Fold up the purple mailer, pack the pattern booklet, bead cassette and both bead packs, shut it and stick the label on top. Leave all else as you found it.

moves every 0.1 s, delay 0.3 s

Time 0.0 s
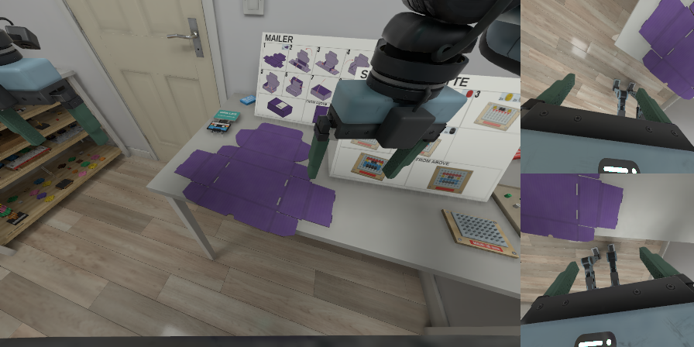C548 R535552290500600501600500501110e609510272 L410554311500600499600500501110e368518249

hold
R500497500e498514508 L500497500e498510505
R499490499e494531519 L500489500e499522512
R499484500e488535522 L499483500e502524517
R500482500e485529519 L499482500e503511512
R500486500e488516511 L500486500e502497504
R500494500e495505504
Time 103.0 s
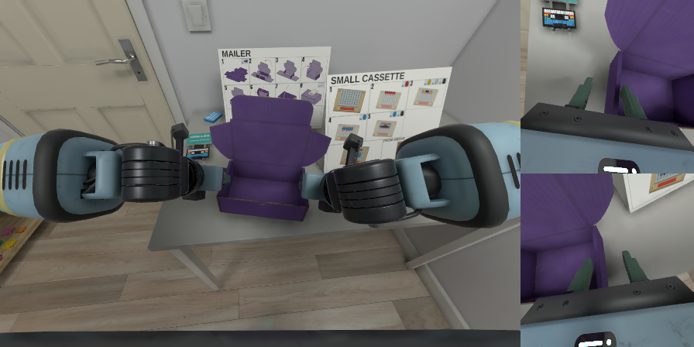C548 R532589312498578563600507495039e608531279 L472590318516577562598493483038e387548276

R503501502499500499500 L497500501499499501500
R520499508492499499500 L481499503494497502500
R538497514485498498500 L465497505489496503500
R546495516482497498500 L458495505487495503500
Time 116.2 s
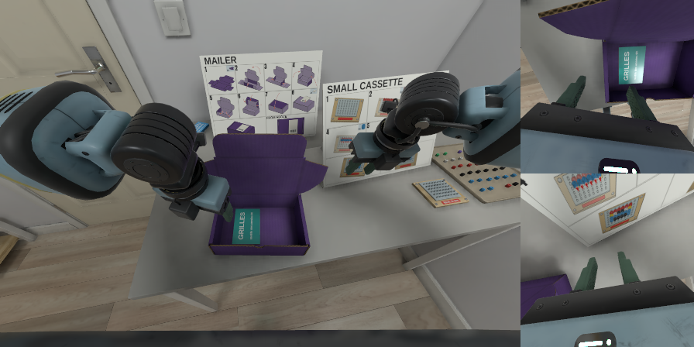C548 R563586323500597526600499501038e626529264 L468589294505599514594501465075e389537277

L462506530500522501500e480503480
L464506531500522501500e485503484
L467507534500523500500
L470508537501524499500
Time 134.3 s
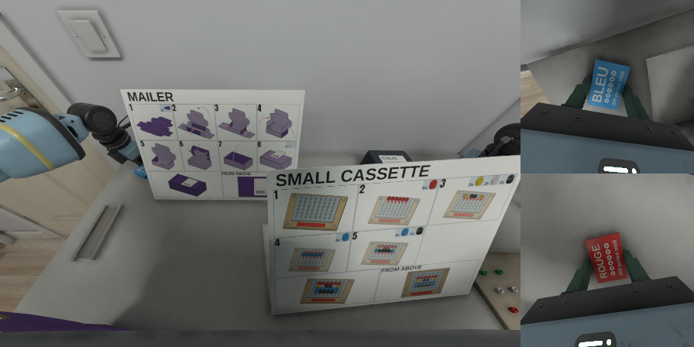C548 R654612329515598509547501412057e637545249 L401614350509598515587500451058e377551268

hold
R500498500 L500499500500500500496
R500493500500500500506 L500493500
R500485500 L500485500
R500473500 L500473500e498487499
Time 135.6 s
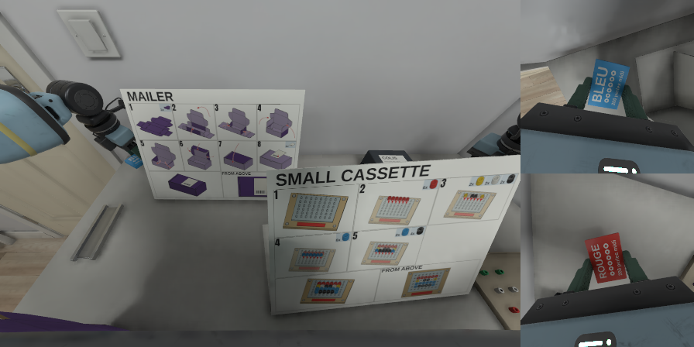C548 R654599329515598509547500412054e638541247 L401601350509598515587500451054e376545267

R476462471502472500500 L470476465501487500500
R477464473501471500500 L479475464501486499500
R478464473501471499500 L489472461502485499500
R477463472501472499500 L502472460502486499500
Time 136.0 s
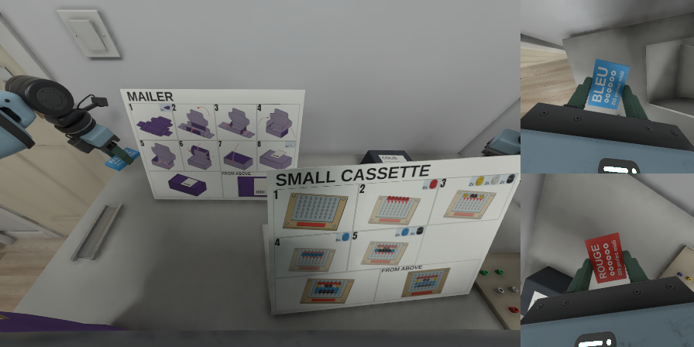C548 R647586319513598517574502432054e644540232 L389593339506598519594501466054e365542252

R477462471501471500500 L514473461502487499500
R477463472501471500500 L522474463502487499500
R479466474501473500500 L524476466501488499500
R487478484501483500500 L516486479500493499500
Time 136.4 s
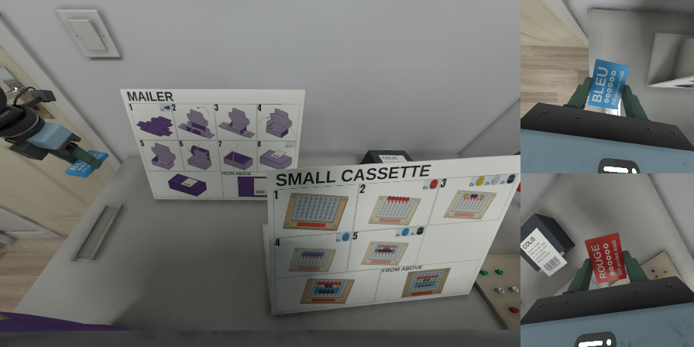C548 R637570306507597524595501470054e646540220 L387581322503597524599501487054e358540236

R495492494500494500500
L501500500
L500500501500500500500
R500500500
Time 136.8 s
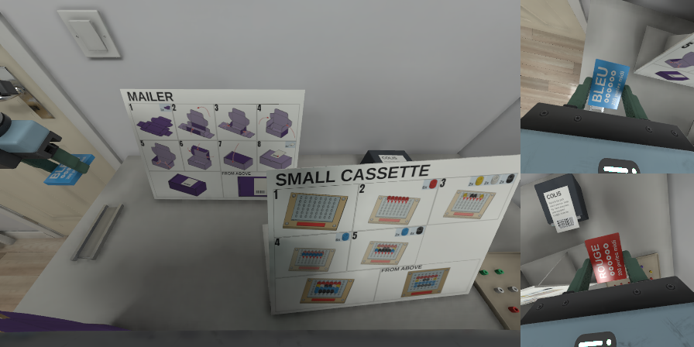C548 R630558297500596527600500500054e646540216 L395573310500597526600500501054e356539232

B496502500
B488506500
B480509501
B472513501
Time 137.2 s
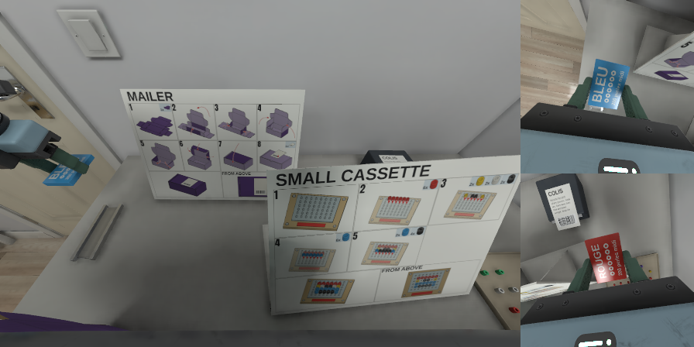C548 R630558297500597526600500501054e646540215 L395573310500597526600500501054e356539231

B465516501
L500500499 B459519501
B453522502
B448525502
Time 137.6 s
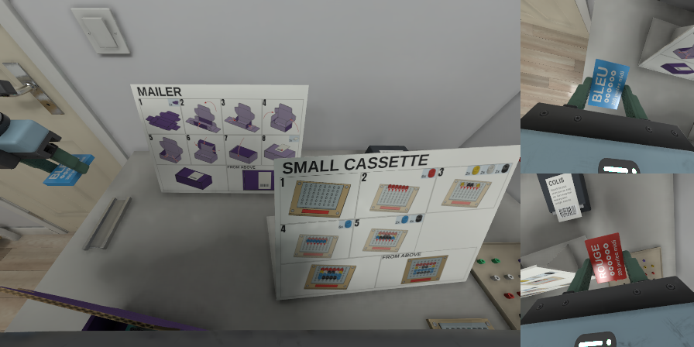C548 R630559297500597526600500501054e645540213 L395573310500597526600500501054e355539229

B444526502
B441528502
B439529502
B438529502
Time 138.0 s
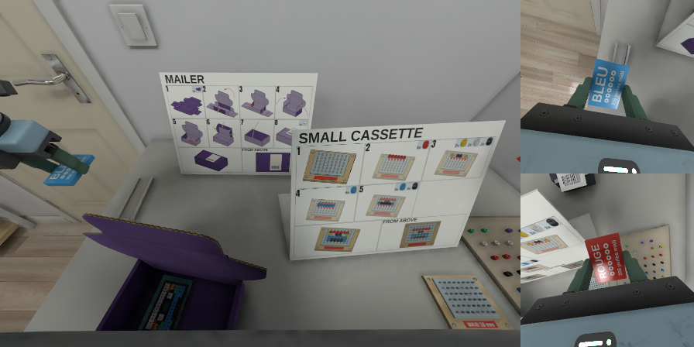C548 R630558297500597526600500501054e645540213 L395573310500597526600500501054e355539228

B437529502
B439528502
B441527502
B445526501
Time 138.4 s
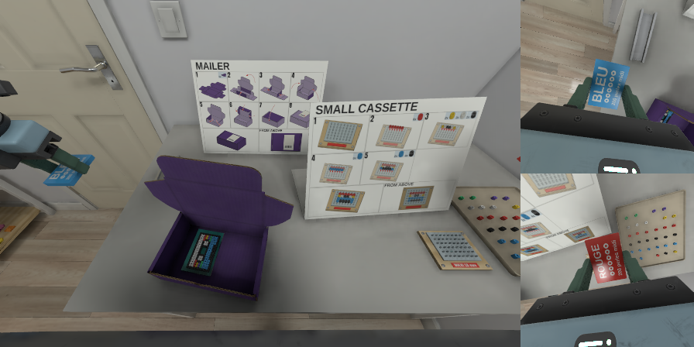C548 R630558297500597526600500501054e645540212 L395573310500597526600500501054e355539228

B449524501
B454521502
B460518502
B467516501
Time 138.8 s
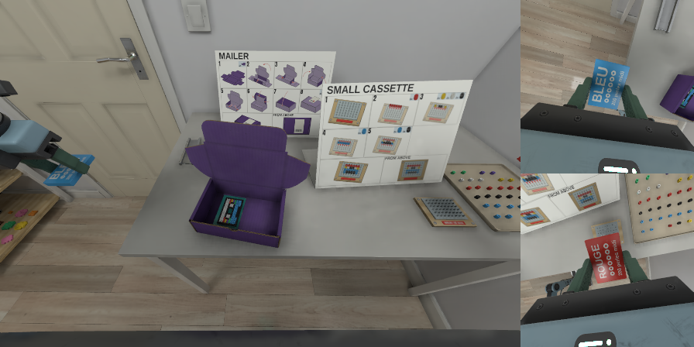C548 R630558297500596526600500501054e645540213 L395573310500597526600500501054e355539229

B474513500
B482509500
B490504501
hold
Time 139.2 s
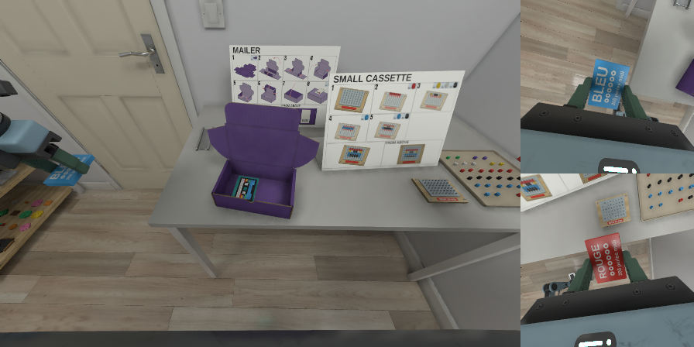C548 R630558297500596526600500501054e646540215 L395573310500597526600500501054e356539231

hold
hold
hold
hold
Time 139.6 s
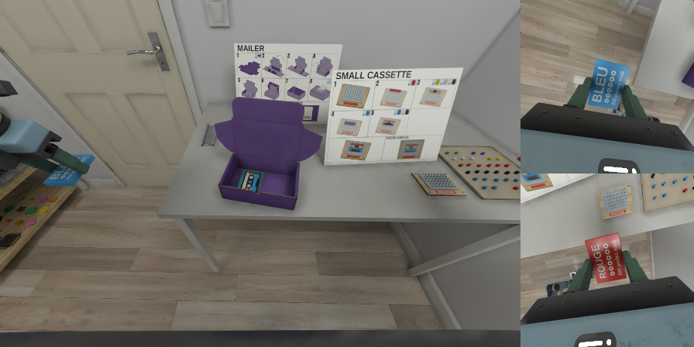C548 R630558297500596526600500501054e646540216 L395573310500597526600500501054e357539232

hold
hold
L521503505499501500500
L542507509499502500500
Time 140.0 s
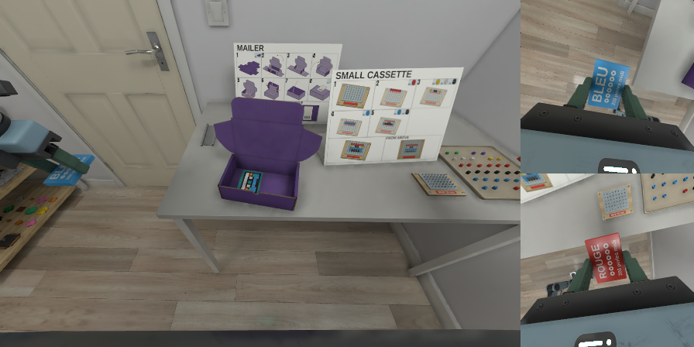C548 R630558297500596526600500501054e646540216 L395573310500597526600500501054e357539232

L550508511499503500500
L549508511499503500500
L548508511499503500500e519496537
L549508511499503500500
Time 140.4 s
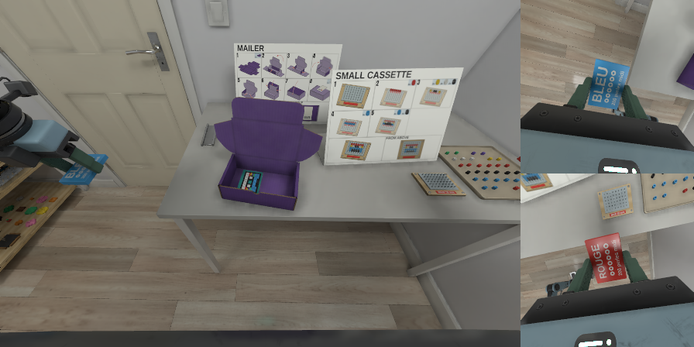C548 R630558297500596526600500501054e646540216 L406575313500597525600500499054e360539243

L549507511499503499500
L548508510498503500500
L548507511499503500500
L549508511499503500500e532499533
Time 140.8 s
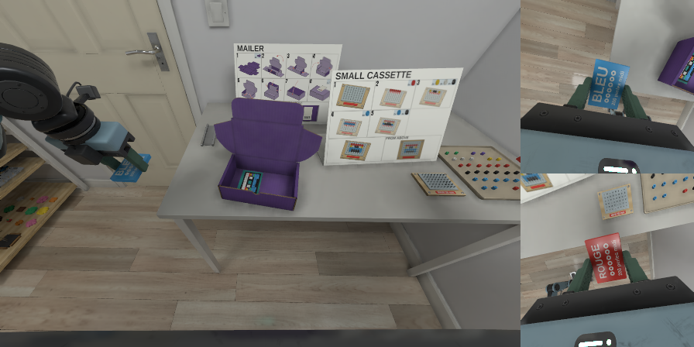C548 R630559297500596526600500501054e646540216 L428579318501597523600500494054e370539260

L549508510e533498530
L549507510499502499500e537499529
L548507511499503499500
L548507511499503500500
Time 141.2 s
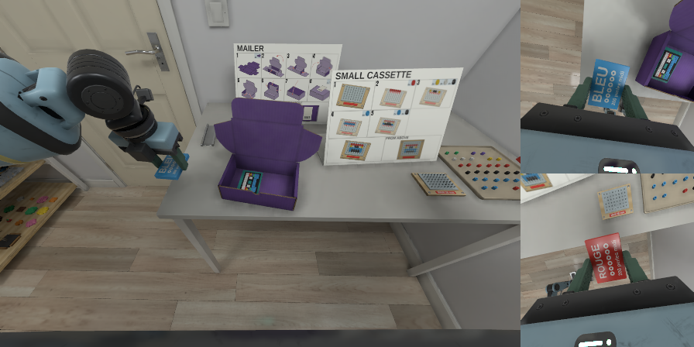C548 R630559297500597526600500501054e646540216 L449582323502598521600500490054e385538275

L549507510499503500500
L549508510499503500500
L548508511499503500500
L545509510499503500500e541501512
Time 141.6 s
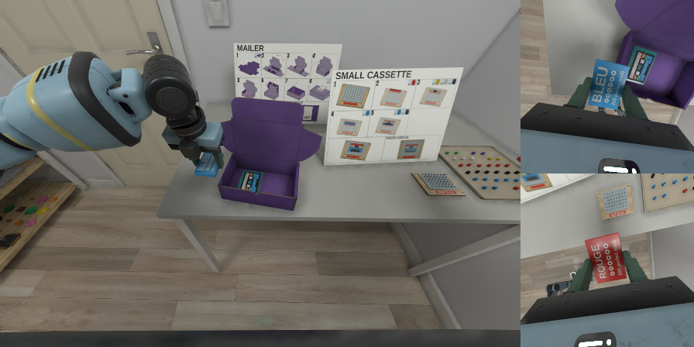C548 R630558297500597526600500501054e646540216 L471585328502598519599500486054e403540286

L527516507
L508522505
L498527503
L498530502
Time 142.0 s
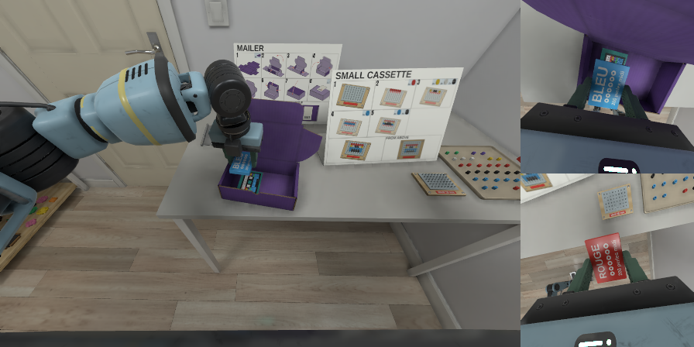C548 R630558297500597526600500501054e646540216 L491590332503599517598500482054e420541291

L499530501
L500527501
L500522500
L500516500e499505499
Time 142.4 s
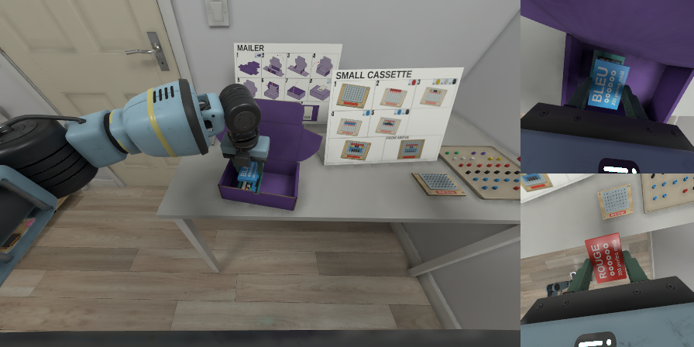C548 R630558297500596526600500501054e646540216 L491600333503599517598500482054e420546291

L500508500
L500502500500500500510
L500500500500500500509
hold
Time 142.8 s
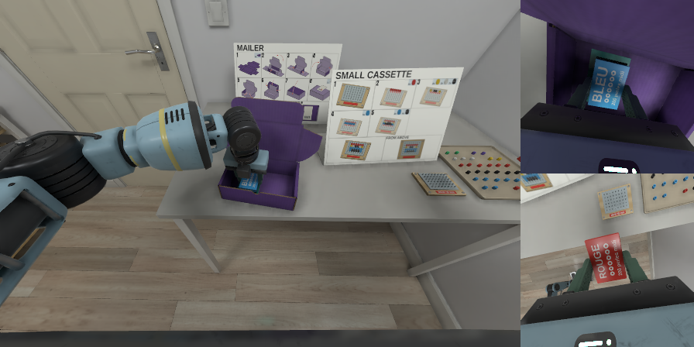C548 R630558297500596526600500501054e646540216 L491611334503598517598500482054e420551291

hold
L500497500
L500482499
L500464498
L501454497
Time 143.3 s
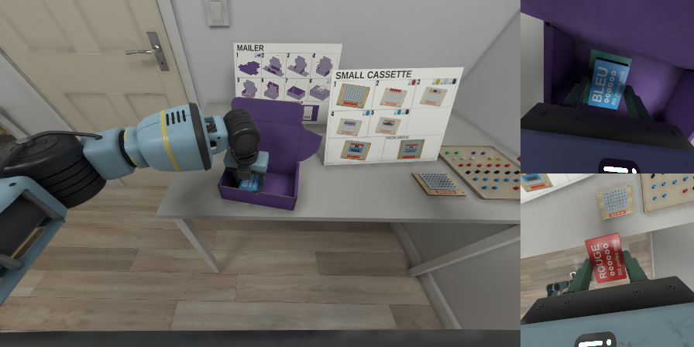C548 R630558297500596526600500501054e646540216 L491611334503598517598500482063e420551291

L497455494e497475500
L479470493501498500500e479482495
L459488493502496500500e461494489
L450496492502495500500e454499484
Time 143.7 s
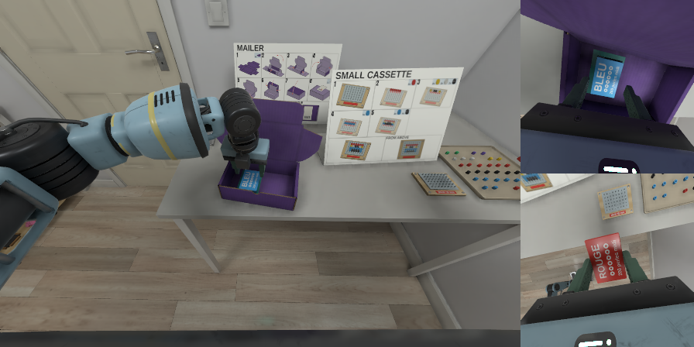C548 R630558297500596526600500501054e646540216 L491595333503598517598500482063e419542291

L449496492502495500500e455499481
L450496492502495500500e456498478
L450497492502495500500
L450496492502495500500
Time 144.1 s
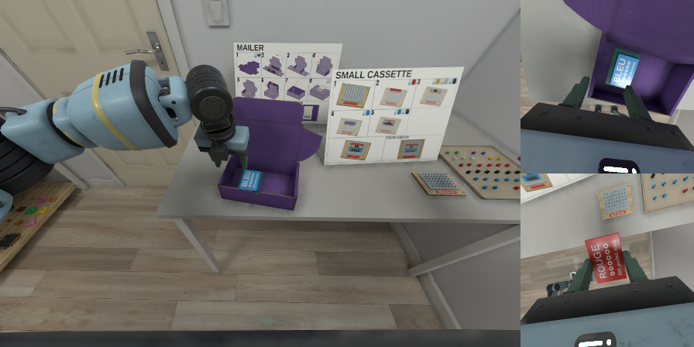C548 R630558297500596526600500501054e646540216 L474589329502598521599500488063e400541285

L450496492502496500500
L450496492502496500500
L453497493501495500500
L472498496
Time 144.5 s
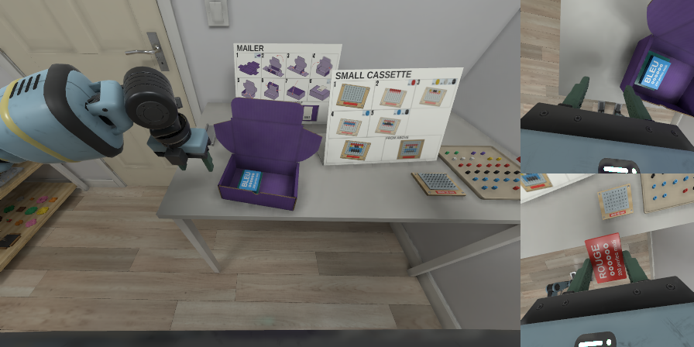C548 R630559297500596526600500501054e646540216 L452587325501597524600500495063e382541272

L491500499
L500500500
Le500496500
hold
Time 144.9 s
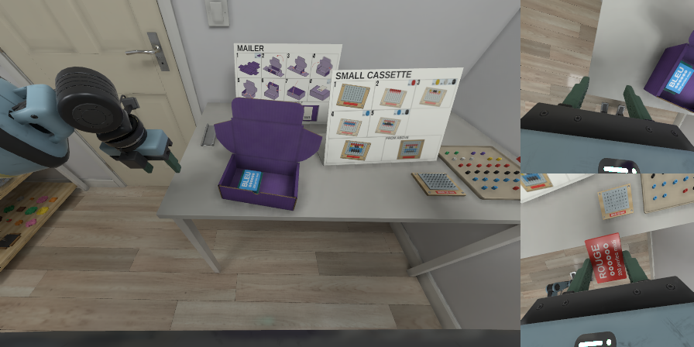C548 R630558297500596526600500501054e646540216 L436586323501597526600499500063e374542264

hold
hold
hold
L500500501
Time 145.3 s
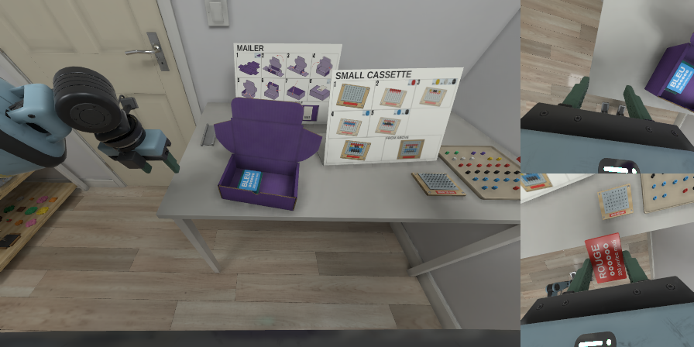C548 R630559297500596526600500501054e646540216 L436586322500597525600500500063e373541264

hold
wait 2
R479504505500501500500
R459508511499502500500
R451510513 L500500501
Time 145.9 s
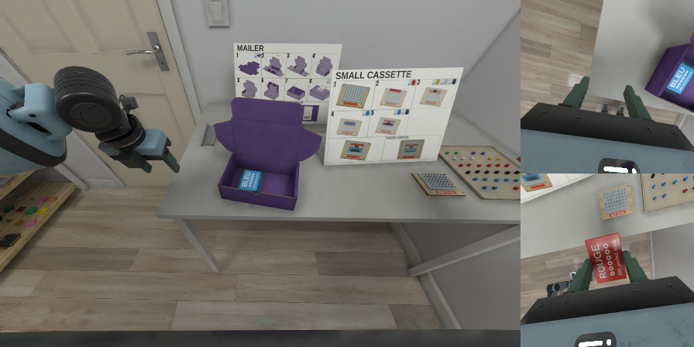C548 R630558297500596526600500501054e646540216 L436586323500597525600500500063e374541264

R452510513499501500500
R452510513499502501500 L500499500501500500500
R452509512499502501500
R452509512e489491533 L500500500
